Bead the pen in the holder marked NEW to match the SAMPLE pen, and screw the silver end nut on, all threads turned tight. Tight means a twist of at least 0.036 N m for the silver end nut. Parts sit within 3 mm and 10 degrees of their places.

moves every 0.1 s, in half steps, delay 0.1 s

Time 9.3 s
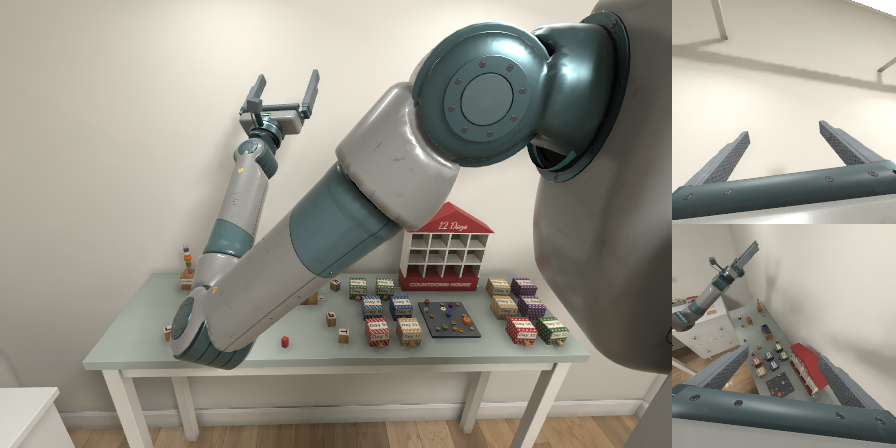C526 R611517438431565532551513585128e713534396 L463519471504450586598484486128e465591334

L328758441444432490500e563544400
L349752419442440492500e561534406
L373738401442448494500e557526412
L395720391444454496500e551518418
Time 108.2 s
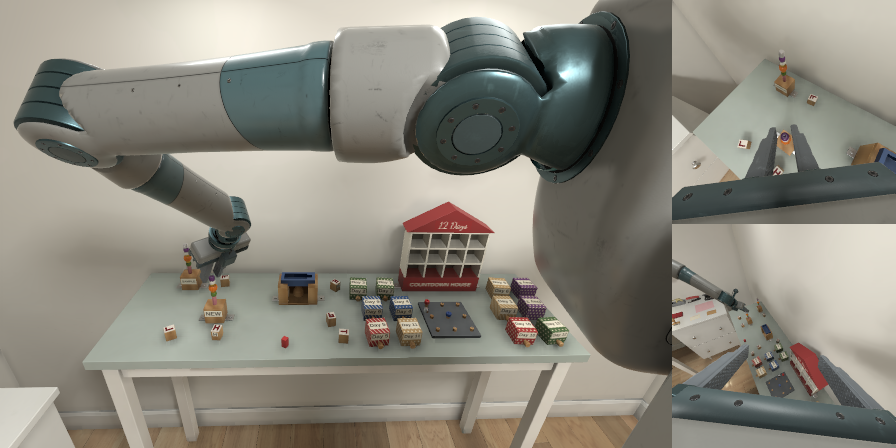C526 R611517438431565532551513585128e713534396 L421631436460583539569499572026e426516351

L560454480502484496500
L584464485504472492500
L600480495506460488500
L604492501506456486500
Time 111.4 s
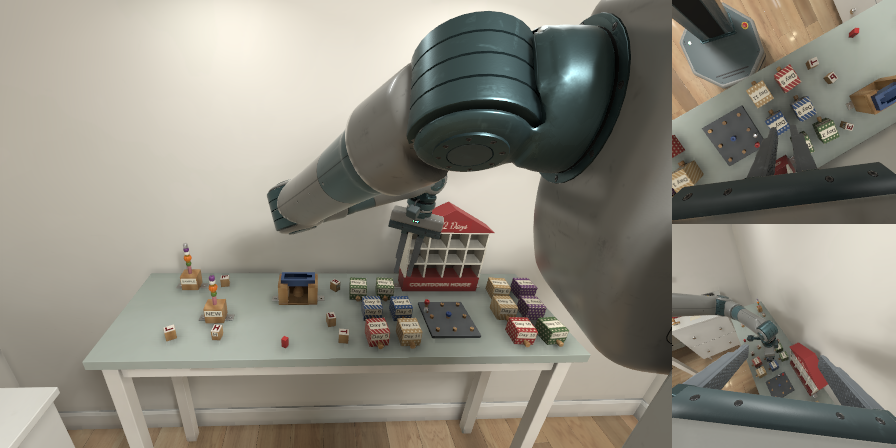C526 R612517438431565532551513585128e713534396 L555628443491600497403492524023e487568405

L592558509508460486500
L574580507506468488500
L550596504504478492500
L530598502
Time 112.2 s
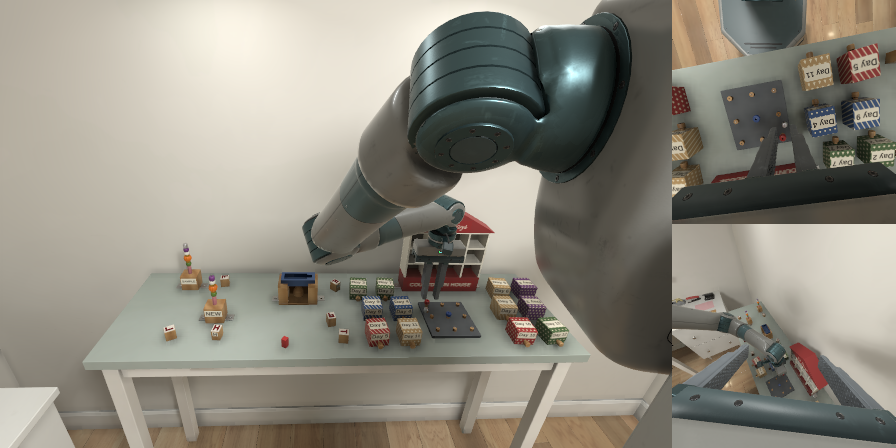C526 R612517438431565532551513585128e713534396 L573652445500600500400500497023e501581400

L500510498
L500504498
hold
hold
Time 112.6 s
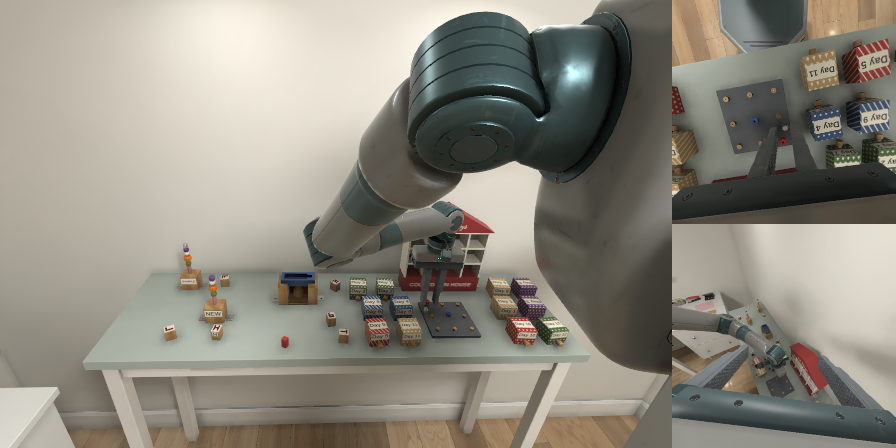C526 R612517438431565532551513585128e713534396 L573654445500600500400500497023e501582400

hold
hold
hold
L498498498
L496498498
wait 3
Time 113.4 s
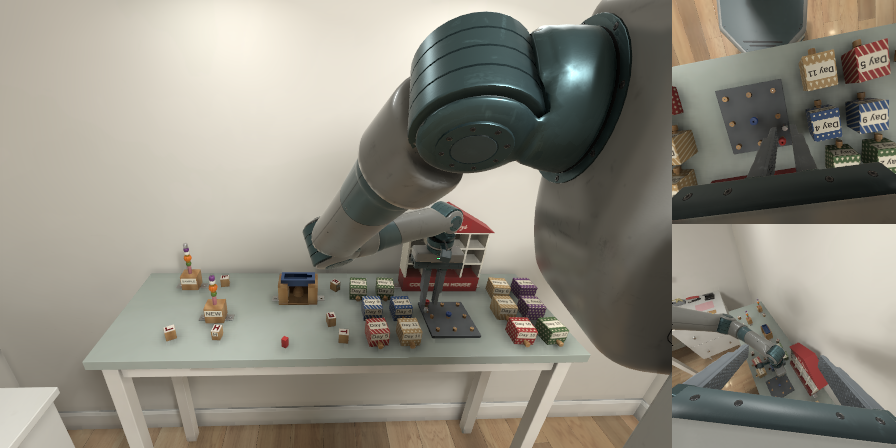C526 R612517438431565532551513585128e713534396 L572654445500600500400500497023e500582399

L498512498e502498502
L498524500e504500500
L496532500
L498530498
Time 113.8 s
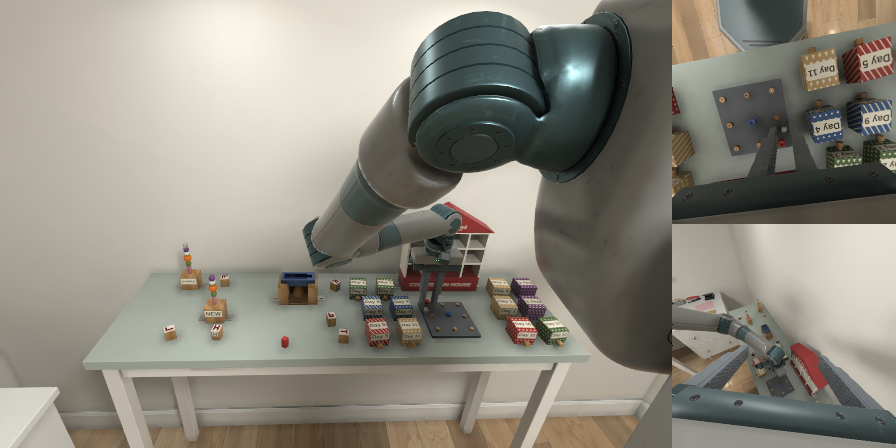C526 R612517438431565532551513585128e713534396 L572657446500600500400500497023e501582399

L498526498
L500522498
L500514498
hold
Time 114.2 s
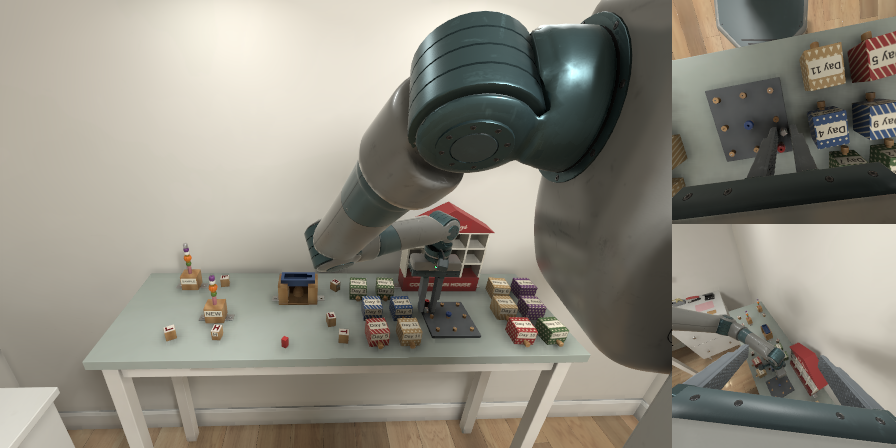C526 R612518438431565532551513585128e713534396 L572661445500600500400500497023e502583398

hold
L498498498500500500497
hold
L498498498500500500497
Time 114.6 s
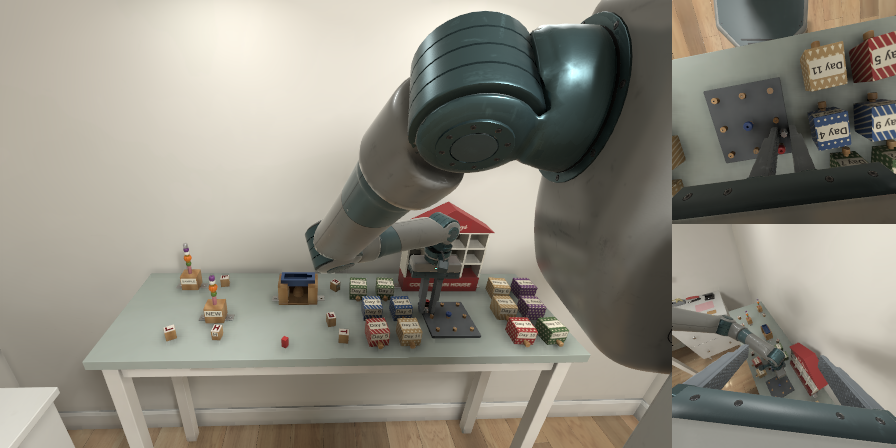C526 R612517438431565532551513585128e713534396 L572662445500600500400500497017e502583398

hold
L500498500500500500497
hold
L500498498500500500497
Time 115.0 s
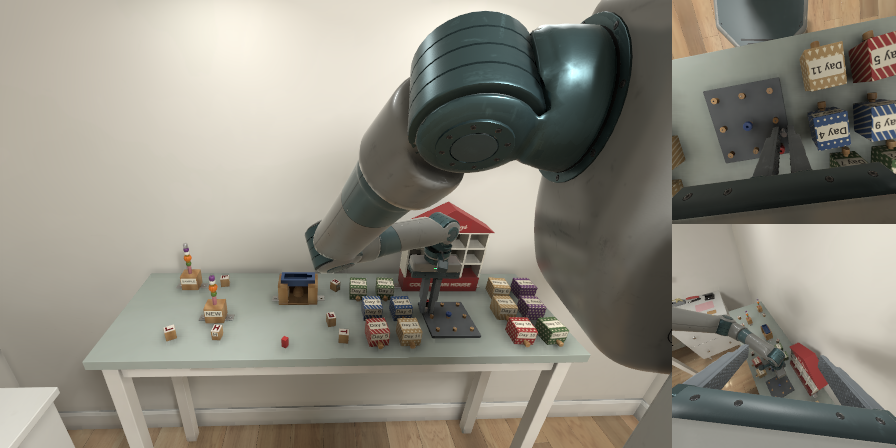C526 R612517438431565532551513585128e713534396 L572662445500600500400500497014e502583398

hold
L500498498502500500497
hold
hold
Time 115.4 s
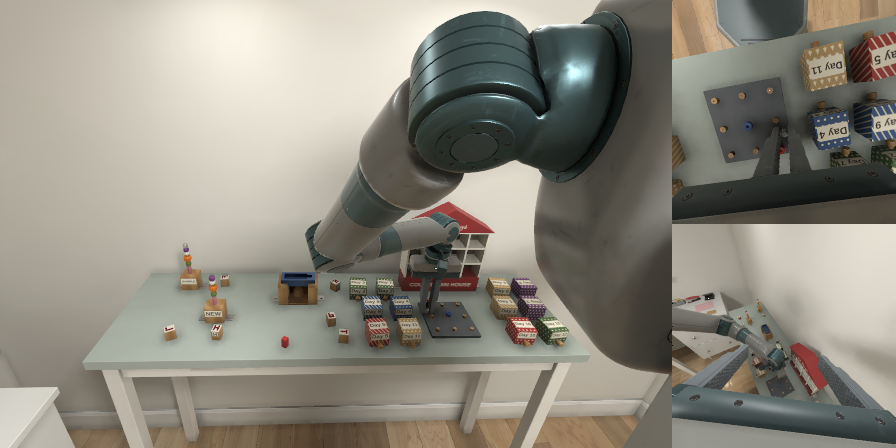C526 R612518438431565532551513585128e713534396 L572662445500600500400500497013e502583398

hold
L498472498
L498442498
L498404498
L498382496
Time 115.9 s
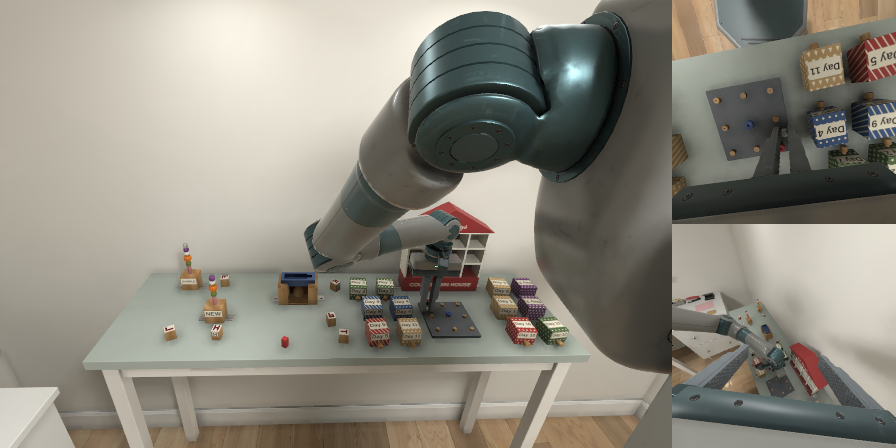C526 R612518438431565532551513585128e713534396 L572656446500600501400500497013e500581399

L488370496
L472368496498496500500e464452530
L444382494498484500500
L418400493498468500500
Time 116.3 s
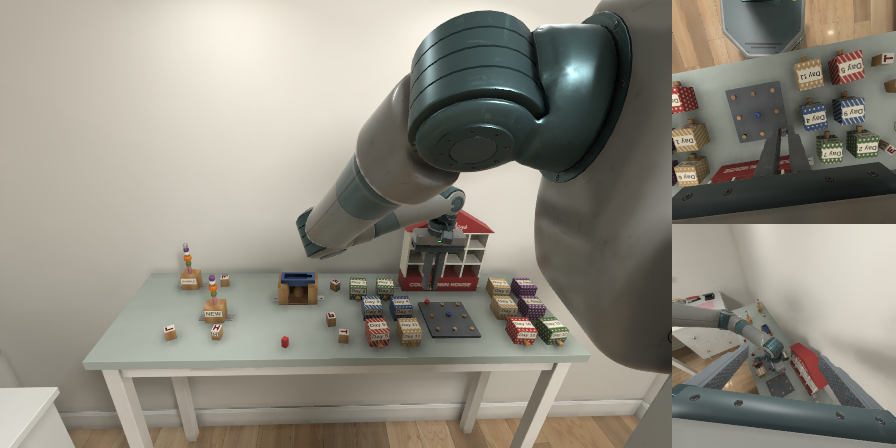C526 R612518438431565532551513585128e713534396 L570636445500600501400500496013e494574403

L392430489498456500500
L374456487498450500500
L366480487498450500500
L362492487498450500500
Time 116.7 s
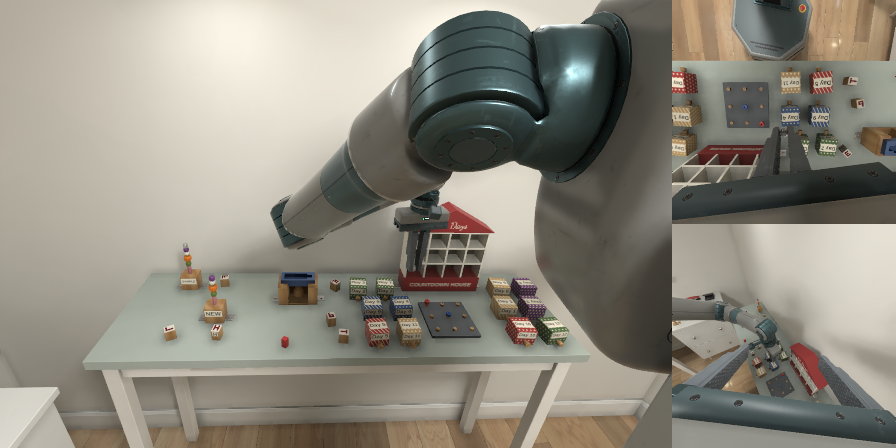C526 R612517438431565532551513585128e713534396 L552624444500600500404501472013e478570397

L364498487500450500500
L364498487500450500500
L364500487500450500500
L364498487500450502500
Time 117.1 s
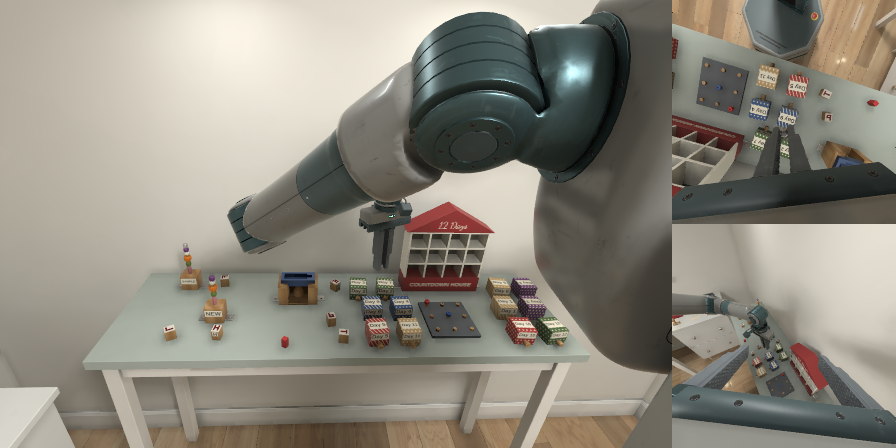C526 R611517438431565532551513585128e713534396 L526624442501600500418501443013e462566385

L364500487500450502500e420454437
L364498487500450502500
L364500487500450500500
L364498487500450500500
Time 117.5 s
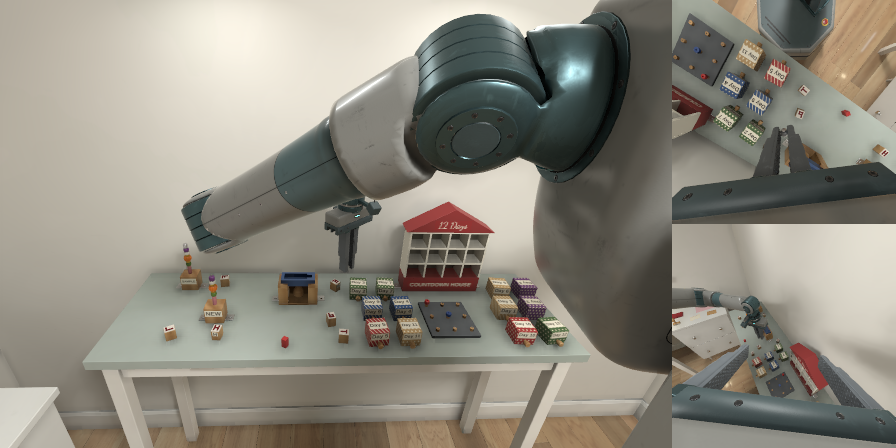C526 R611517438431565532551513585128e713534396 L506624440500600500435500424013e448558374

L364498487500450500500
L364498487500450502500
L366498487500450502500
L366498487500450502500
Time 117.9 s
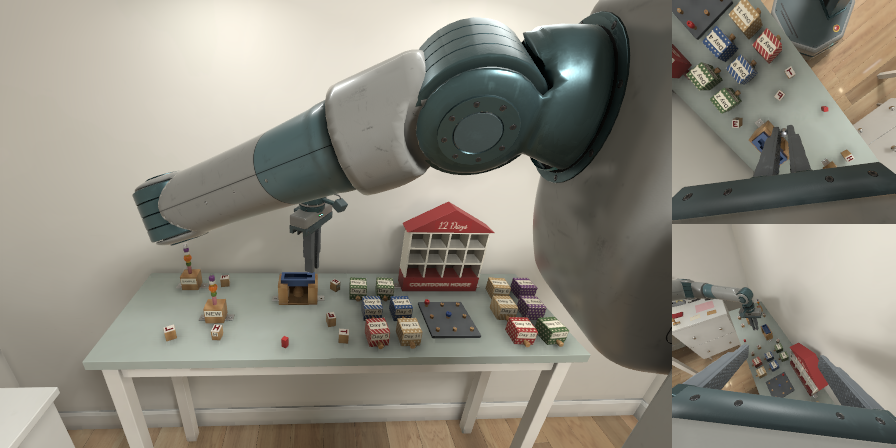C526 R611517438431565532551513585128e713534396 L480625438500600500464500407013e438548364

L366498487500450500500
L364498487500450500500
L364498487500450500500
L364498487502450502500
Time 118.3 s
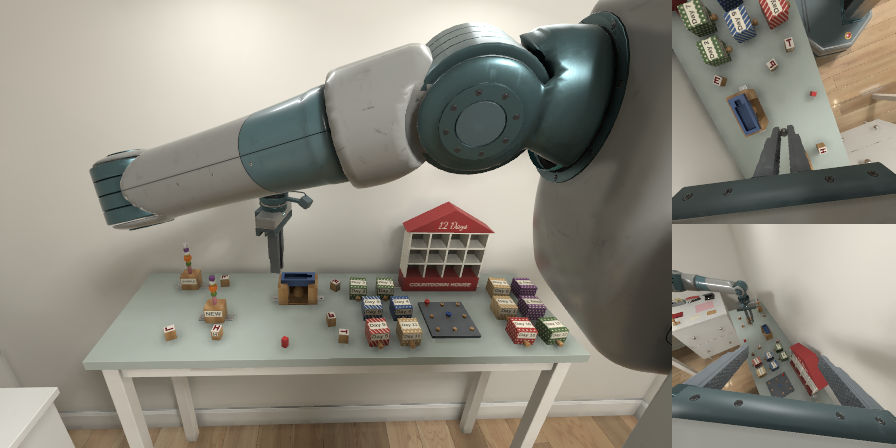C526 R611517438431565532551513585128e713534396 L460625436501600500488500401013e432538357

L366498487502450502500
L368498487500450502500
L374496489500450500500
L386496489500450500500
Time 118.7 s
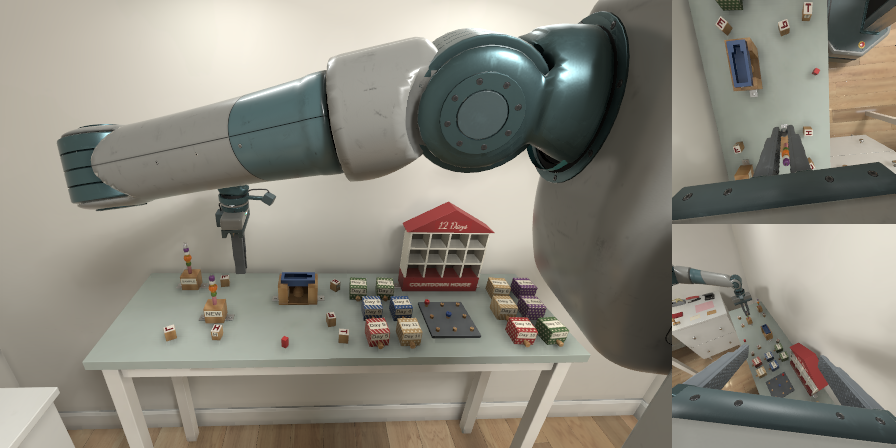C526 R611517438431565532551513585128e713534396 L437625434501600500518500402013e429531353

L410496491502450502500
L436500490500454502500
L464502494500466502500
L486506496
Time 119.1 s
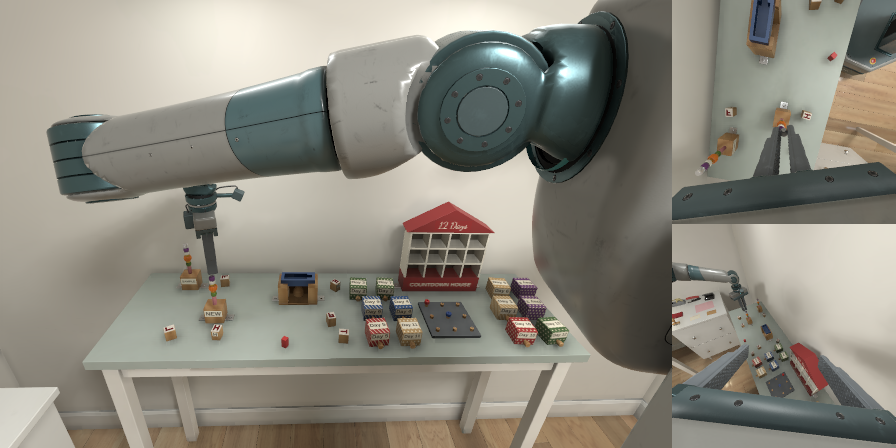C526 R611517438431565532551513585128e713534396 L422625433501600500545500410013e429530352

hold
hold
hold
hold
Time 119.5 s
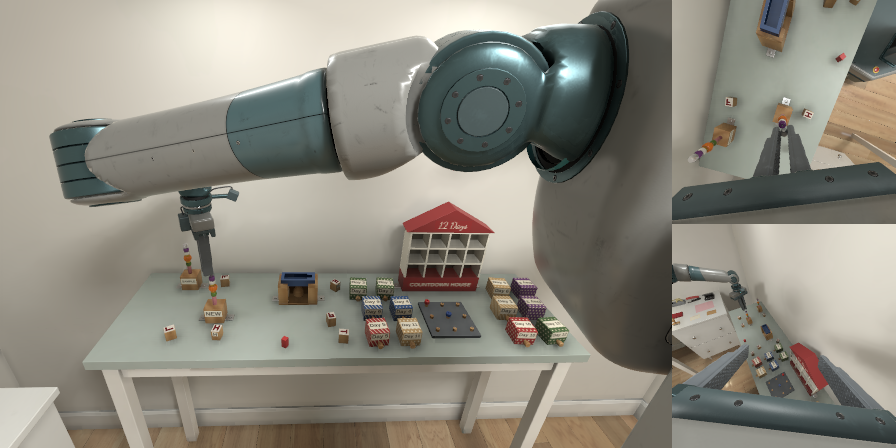C526 R611518438431565532551513585128e713534396 L421626433500600500549500413013e429531353

hold
hold
L504496496
hold
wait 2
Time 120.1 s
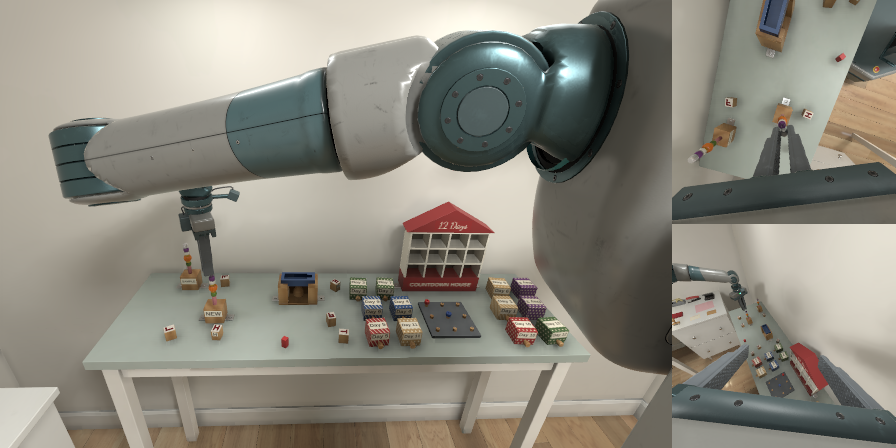C526 R611517438431565532551513585128e713534396 L421626433500600500549500413013e429531352

hold
L504500500
L508502502
L510504504
L508504504
L506502502
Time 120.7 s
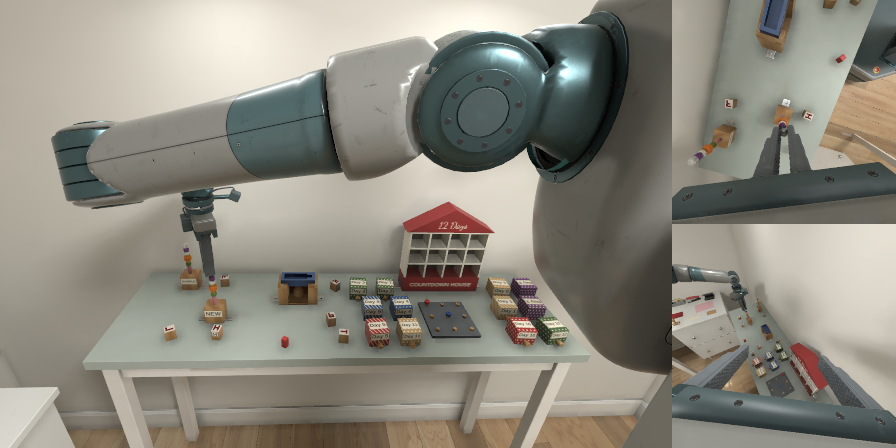C526 R611517438431565532551513585128e713534396 L422627434500600500549500413013e430533353

L504502498
L502502498
L502502496
L502502498
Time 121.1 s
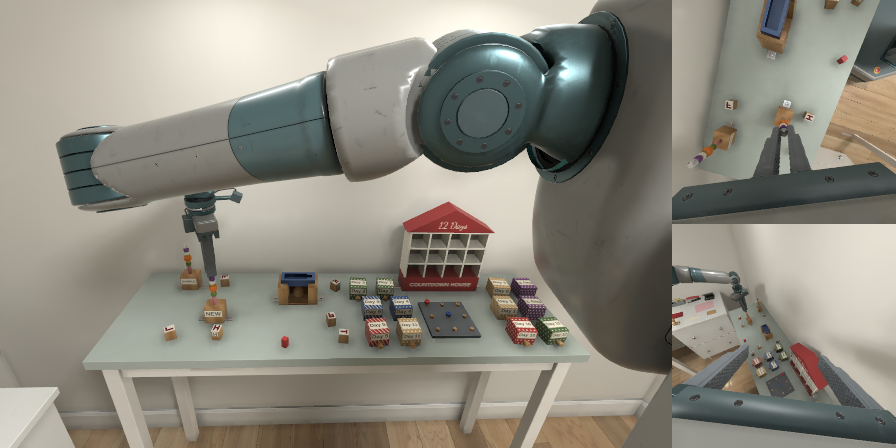C526 R611517438431565532551513585128e713534396 L423628434500600500549500413013e430534353

hold
L502502498
hold
L502500496
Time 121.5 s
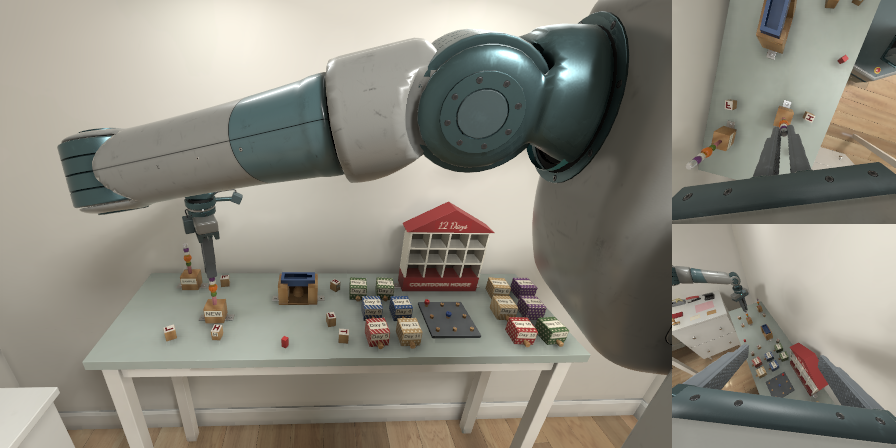C526 R611517438431565532551513585128e713534396 L423629435500600500549500413013e430534354

L502496496
hold
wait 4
L502498498500546500497
L502498498500592500497
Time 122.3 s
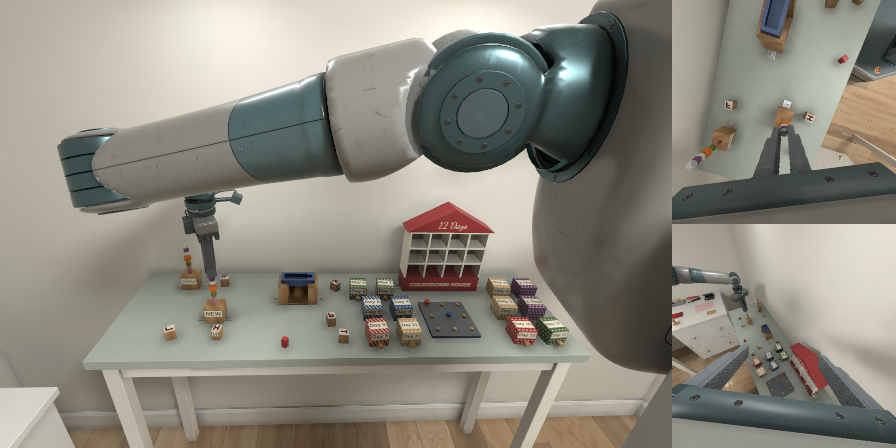C526 R611517438431565532551513585128e713534396 L423629434500600500548500412013e430534353

L502498498500630500497
L502498498500640500497
L500498498500642500497
L500498498502644500506
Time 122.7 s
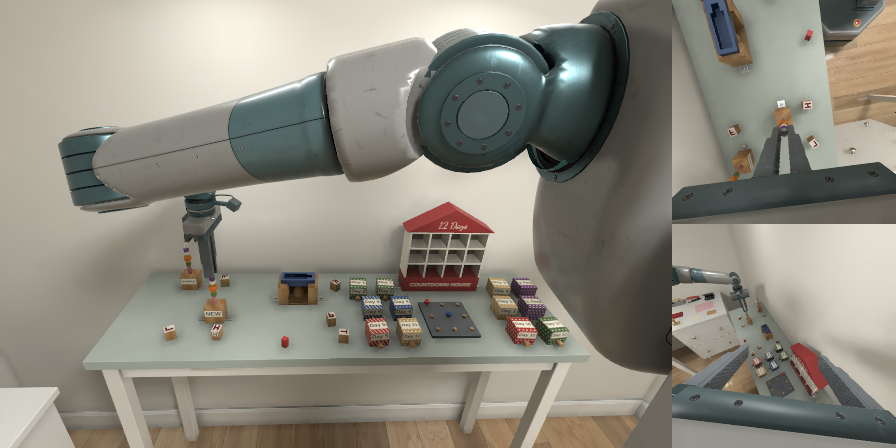C526 R611517438431565532551513585128e713534396 L423629434500600500480500402013e430533354

L500498498502644500500
L502498498502644500500
L502498498500642500500
L502498498500642500500
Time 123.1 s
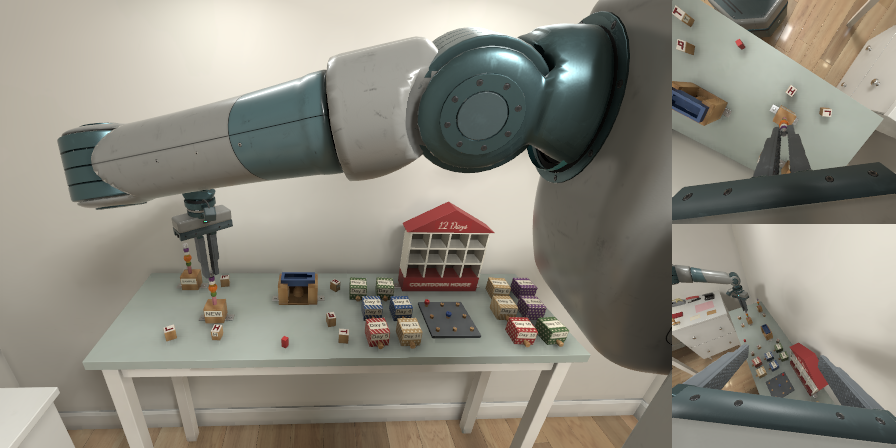C526 R611517438431565532551513585128e713534396 L422629435500600500409500458013e430532354

L502498498500644500500
L502498498502644500500
L502498498502644500500
L502498496502642500500
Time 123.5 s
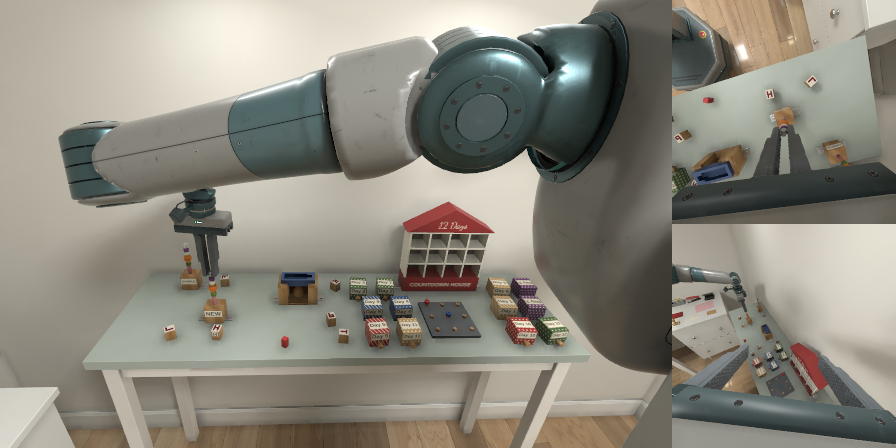C526 R611518438431565532551513585128e713534396 L423629435500600500404500529013e430532354

L502498496500642500500
L502498496500644500500
L502498498500644500500
L502498498502644500500
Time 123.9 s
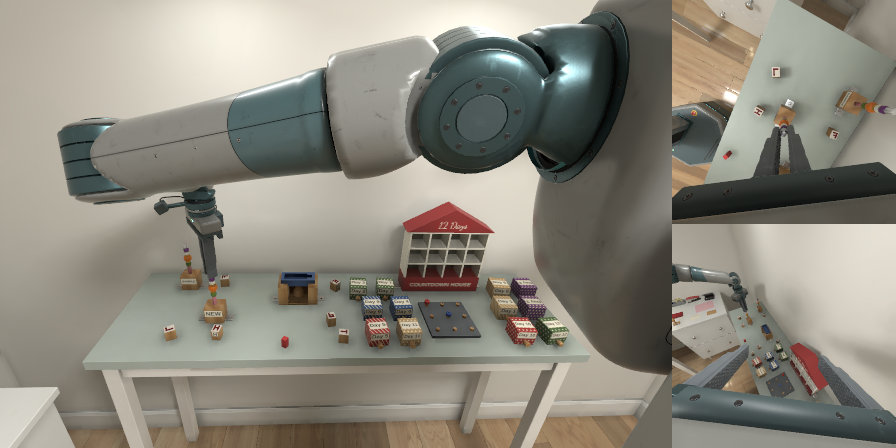C526 R611517438431565532551513585128e713534396 L422629434500600500457500590013e430531355

L502498498502642500500
L502498496502644500500
L502498496502644500500
L502496496500644500500
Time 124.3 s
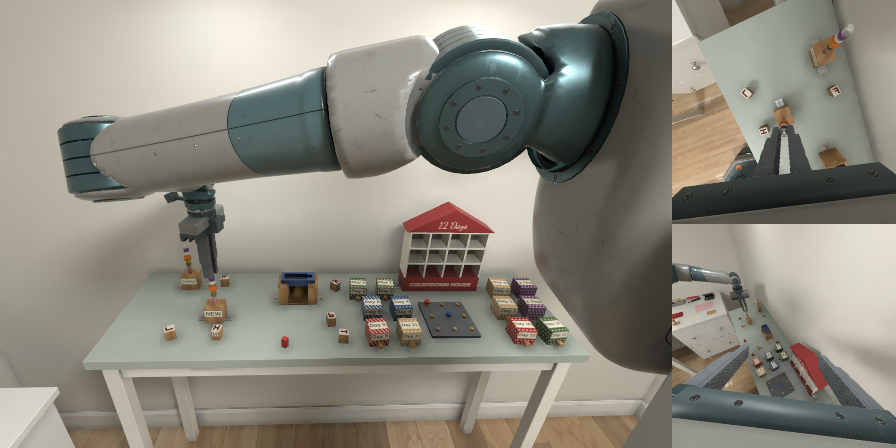C526 R611517438431565532551513585128e713534396 L423629434500600500538500593013e429530355

L502498498500642500500
L502498498500636500500
L502498498502596500500
L502496498502552498500
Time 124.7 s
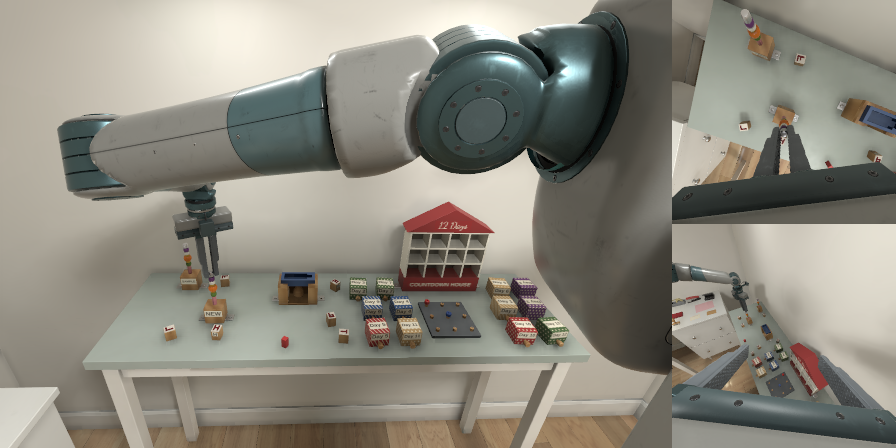C526 R611517438431565532551513585128e713534396 L422629434500600499593500537013e429530355

hold
hold
hold
L502498496500500500500
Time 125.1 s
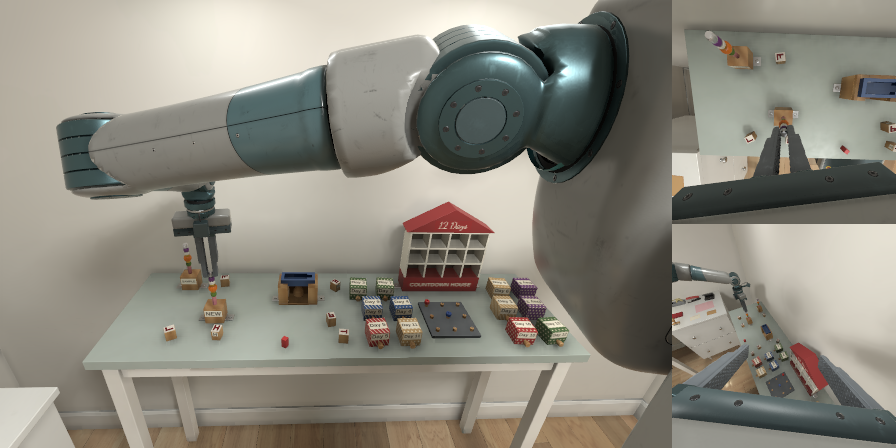C526 R611517438431565532551513585128e713534396 L422629434501600500597499524013e429530355

L502498496500500500510
L502498496500500500508
hold
hold
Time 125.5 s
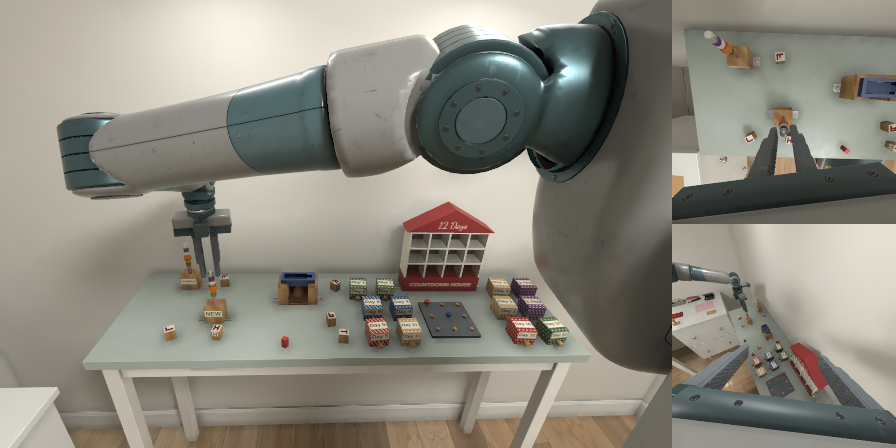C526 R611517438431565532551513585128e713534396 L423629434501600500597499523021e429530355

L502496498500476500500
L502496498500432502500
L502496498500390502500
L502496498500368500500
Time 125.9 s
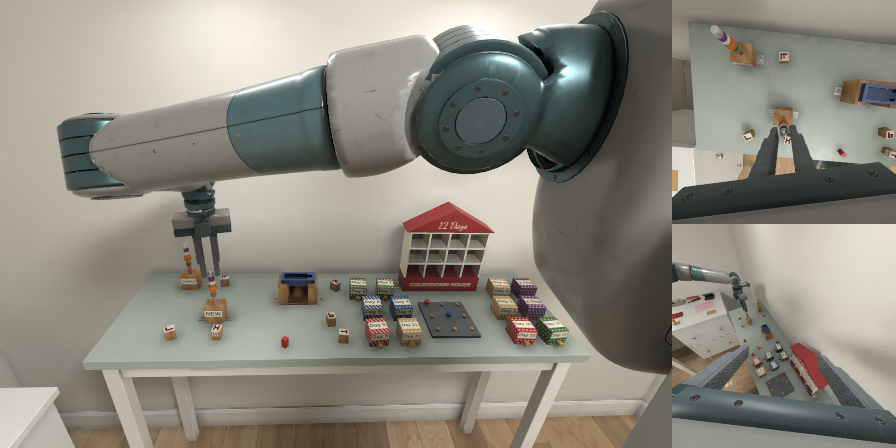C526 R611517438431565532551513585128e713534396 L423629434500600500590500543021e429530355

L502496498500360500500
L502496498500358500500
L502498498500358500500
L502498498500358500500
